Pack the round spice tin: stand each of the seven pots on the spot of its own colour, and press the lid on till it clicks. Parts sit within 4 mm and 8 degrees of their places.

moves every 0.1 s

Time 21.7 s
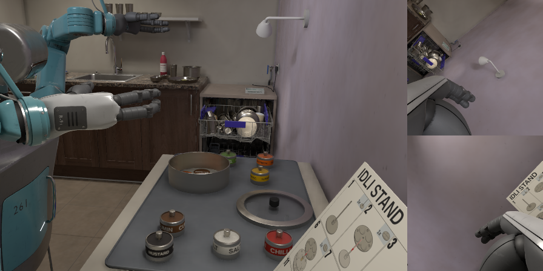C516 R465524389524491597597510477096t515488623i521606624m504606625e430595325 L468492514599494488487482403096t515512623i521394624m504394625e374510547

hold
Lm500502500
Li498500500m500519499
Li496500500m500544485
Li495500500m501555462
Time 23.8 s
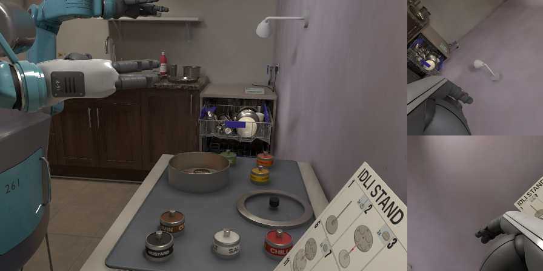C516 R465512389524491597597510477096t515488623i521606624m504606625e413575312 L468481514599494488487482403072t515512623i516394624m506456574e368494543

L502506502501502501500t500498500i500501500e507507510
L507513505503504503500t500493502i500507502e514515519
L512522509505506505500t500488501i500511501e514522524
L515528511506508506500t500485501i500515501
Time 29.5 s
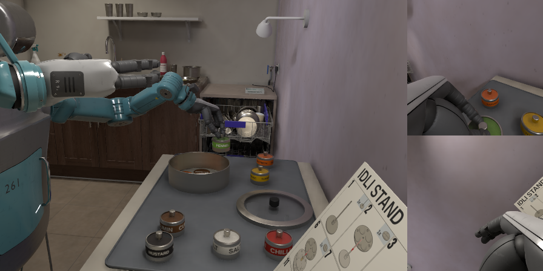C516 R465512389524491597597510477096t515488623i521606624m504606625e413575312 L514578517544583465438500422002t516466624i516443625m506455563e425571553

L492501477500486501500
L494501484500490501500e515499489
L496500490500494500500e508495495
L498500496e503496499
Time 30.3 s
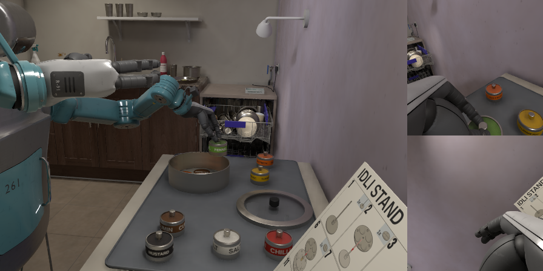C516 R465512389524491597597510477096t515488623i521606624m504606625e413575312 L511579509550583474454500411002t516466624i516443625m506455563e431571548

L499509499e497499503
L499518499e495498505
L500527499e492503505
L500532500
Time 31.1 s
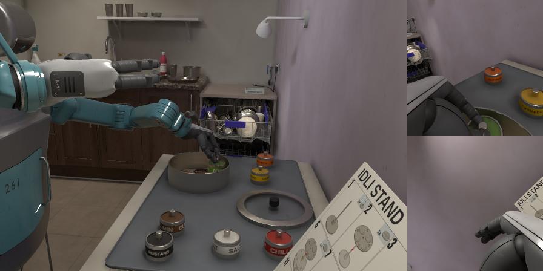C516 R465512389524491597597510477096t515488623i521606624m504606625e413575312 L510597508550583474454500411002t516466624i516443625m506455563e426575550

L500507500t500497499i500503499
L500503500t500501500i500499500
L500501500t500501500i500499500
Lt500502500i500498500
Lt500503500i500498500
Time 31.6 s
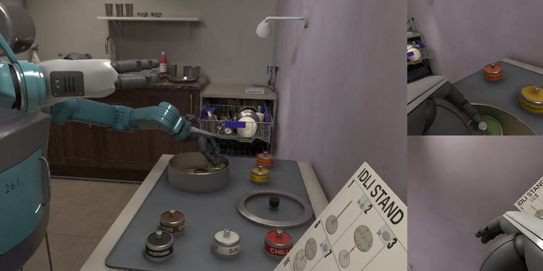C516 R465512389524491597597510477096t515488623i521606624m504606625e413575312 L510599508550583474454500411005t516468624i516440625m506455563e426575550

Lt500504500i500496500
Lt500504500
L499494500t499507500i499493500m500500502
L497483501t499507500i499493500m500502504
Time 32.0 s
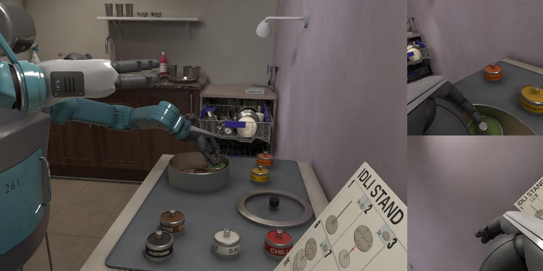C516 R465512389524491597597510477096t515488623i521606624m504606625e413576312 L510597508550583474454500411014t516473624i516435625m506455564e426575550

L501472507t499503500i499496500m500501508
L509465514t500499500i500499500m500500505
L521471522500502500500t500498500i500501500m500500502
L533485529500503500500m500500502
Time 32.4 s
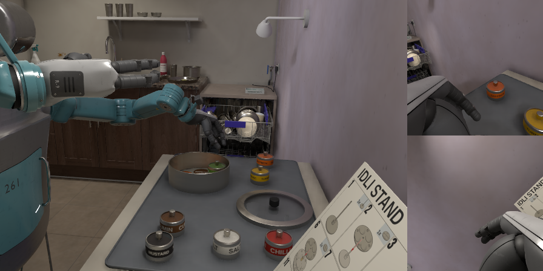C516 R465512389524491597597510477096t515488623i521606624m504606625e413575312 L516585515549583473453500412015t516474624i515432625m507456570e428570551

L540496534500503500500
L543500534500503500500m500500502
L543500534m500500502
L542500533500502499500m500500502
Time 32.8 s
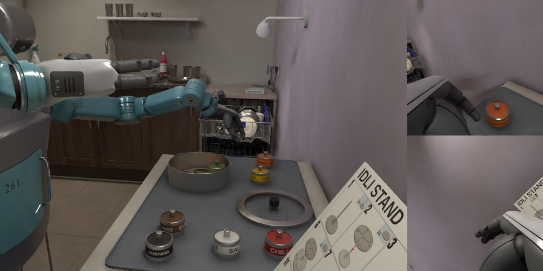C516 R465512389524491597597510477096t515488623i521606624m504606625e413575312 L534585529547583471449499414014t516474624i515433625m507457572e432568548

L538501531500503499500m500500502
L533501526
L525501519501501499500
L516501512501501499500
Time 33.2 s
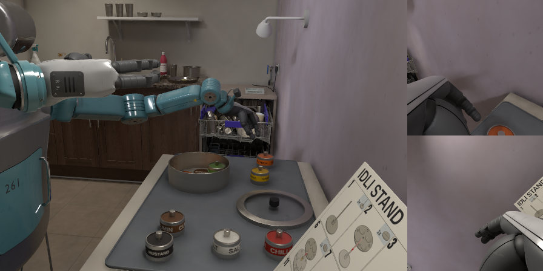C516 R465512389524491597597510477096t515488623i521606624m504606625e413575312 L546585539547583470447499415014t516474624i515433625m507457574e439565542

L509500507
hold
L501500500
hold
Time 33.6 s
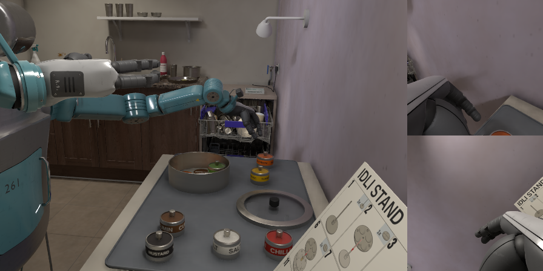C516 R465512389524491597597510477096t515488623i521606624m504606625e413575312 L548585540547583470446500416014t516474624i515433625m507457574e441564540

hold
L505511497
L510522493
L513528490
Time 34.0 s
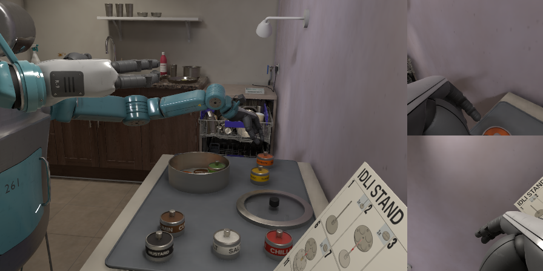C516 R465512389524491597597510477096t515488623i521606624m504606625e413575312 L550591538547583470446500416014t516474624i515433625m507457574e442565538

L512527491t500498500i500503500
L510522493t499496500i500505500
L507516495i500505500
L505509497t499496500i500505500
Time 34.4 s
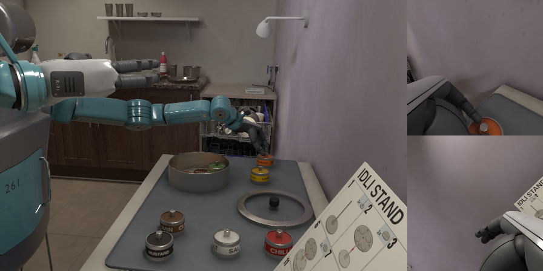C516 R465512389524491597597510477096t515488623i521606624m504606625e413575312 L554599535547583470446500416009t515471624i515437626m507457574e445568533

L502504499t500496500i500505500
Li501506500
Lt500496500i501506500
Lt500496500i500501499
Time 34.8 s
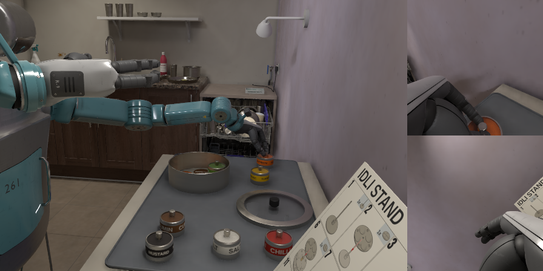C516 R465512389524491597597510477096t515488623i521606624m504606625e413575312 L555599535547583470446500416003t515467625i516442626m507457574e445568533

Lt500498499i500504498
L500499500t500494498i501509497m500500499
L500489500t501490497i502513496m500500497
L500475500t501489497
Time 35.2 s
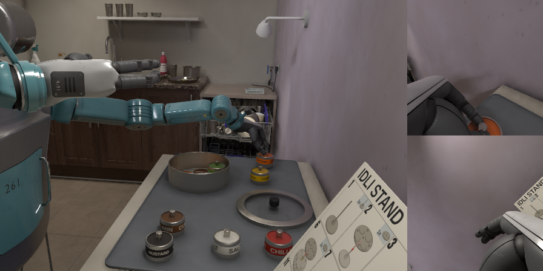C516 R465512389524491597597510477096t515488623i521606624m504606625e413576312 L555597535547583470446500416002t515467624i516444625m507456572e445567533

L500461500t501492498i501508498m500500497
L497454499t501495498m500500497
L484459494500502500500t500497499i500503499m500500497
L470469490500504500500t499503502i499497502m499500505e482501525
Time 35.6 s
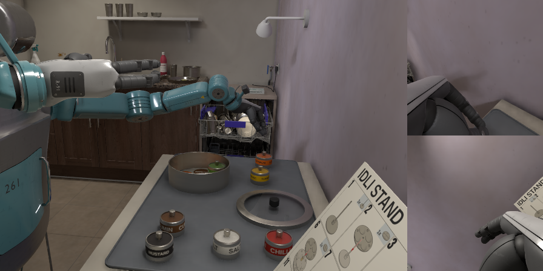C516 R465512389524491597597510477096t515488623i521606624m504606625e413575312 L550579533547583469445500416000t516462623i517450624m507456568e445561536

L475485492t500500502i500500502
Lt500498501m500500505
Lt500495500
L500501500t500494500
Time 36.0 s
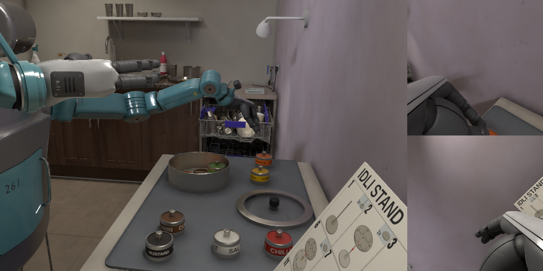C516 R465512389524491597597510477096t515488623i521606624m504606625e413576312 L546577532546583468444500417000t515461625i517449625m506457574e441562541

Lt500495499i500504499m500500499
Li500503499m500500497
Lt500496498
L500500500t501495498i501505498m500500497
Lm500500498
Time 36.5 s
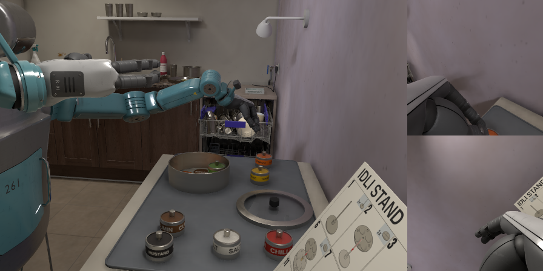C516 R465512389524491597597510477096t515488623i521606624m504606625e413575312 L546577532546583468444500417000t515460624i517449625m506457571e441562541

L500504504t500498499i500501499m500500499
L501510510500499500500t500506500i499492501m500500502
L502514515500498500500t500512500i499485500m500500504
L502516516500498500500t500513500i499486500
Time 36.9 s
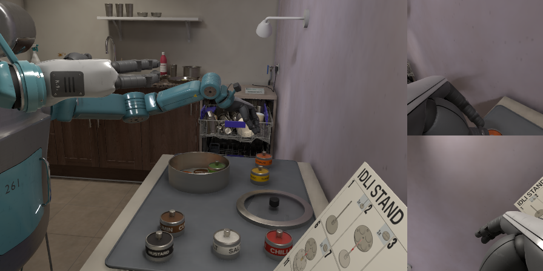C516 R465512389524491597597510477096t515488623i521606624m504606625e413576312 L546580535547583469445500417001t515465624i516442626m506457572e440563541

L501514514500498500500
L501510510500498500500t500504500i499496500
L501505506
hold
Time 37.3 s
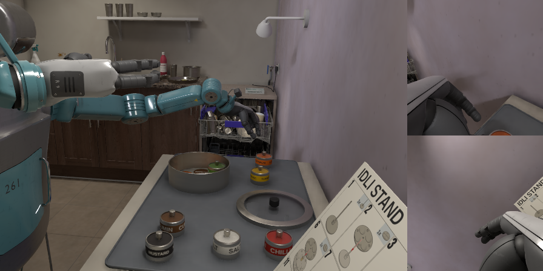C516 R465512389524491597597510477096t515488623i521606624m504606625e413575312 L547585540547583470447500415014t515474624i515433625m506457574e440565542

hold
hold
L505511496
L510522493
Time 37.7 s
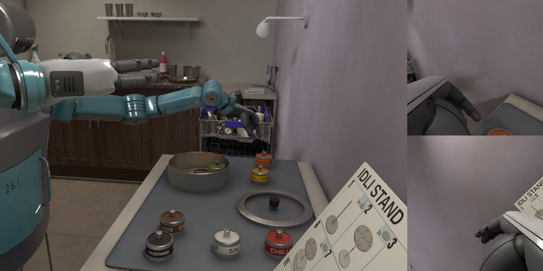C516 R465512389524491597597510477096t515488623i521606624m504606625e413575312 L548588539547583470447500415014t515474624i515433625m506457574e440565541

L513528491
L513527492t500497500i500502500
L511522493t500495500i500504500
L508516495t500495500i500504500
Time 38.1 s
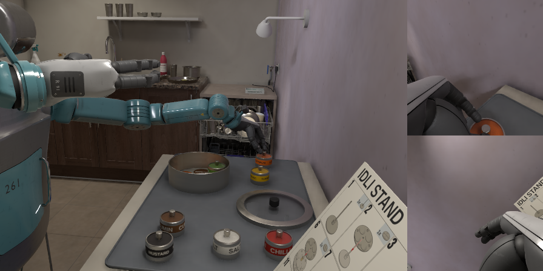C516 R465512389524491597597510477096t515488623i521606624m504606625e413575312 L553598536547583470447500415010t515471624i515436625m506457574e444568535

L505509497t500495500i500505500
Lt500496500i500505500
Lt500496500i501505500
Lt499500500i501505500
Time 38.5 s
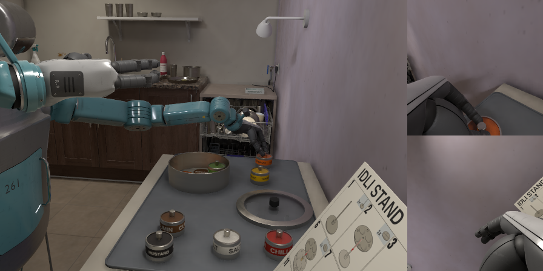C516 R465512389524491597597510477096t515488623i521606624m504606625e413575312 L554599535548583470447500415004t515467625i516441626m506457574e444569534

Lt499499499i500502499
Lt500494498i501505498m500500499
L500499500t501489497i502509497m500500497
L500489500t501487496i502511496
L500476500t501492498i501507498m500500497
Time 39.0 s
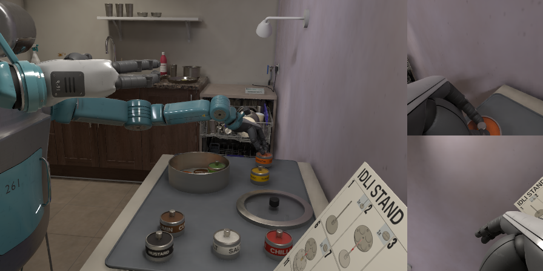C516 R465512389524491597597510477096t515488623i521606624m504606625e413576312 L554597535547583470447500415001t515466624i516442625m506456572e445568534

L500461500t500496499i500504499m500500497
L497454499t500495499i500505499m500500497
L484457494500502500500t501494499i501507498m500500497
L470468489500504500500t501492498i501508497m500500497
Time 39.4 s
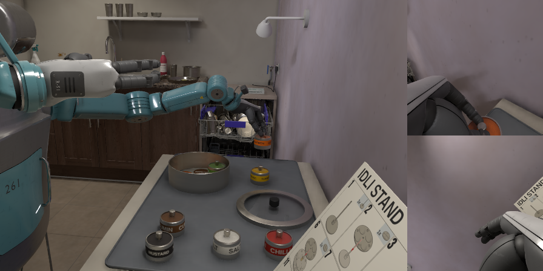C516 R465512389524491597597510477096t515488623i521606624m504606625e413575312 L549580534547583469445500416002t515466624i516442626m507456568e444562537

L458483486500505500500t501491497i501509497m500500497
L451496483500506501500t501490497i501509497m500500497e466511532
L448502482500506501500t502489496i502510496m500500497
L448503481500506500500i502511496
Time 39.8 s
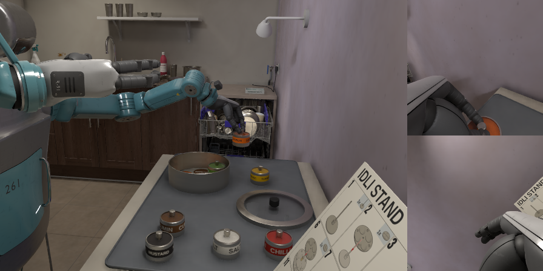C516 R465512389524491597597510477096t515488623i521606624m504606625e413576312 L529577527545583467439501421002t516466624i516442625m507456564e431565550

L448503481499506500500m500499498
L448503481499507501500t501489497
L448502482499507501500
L448502482500507501500
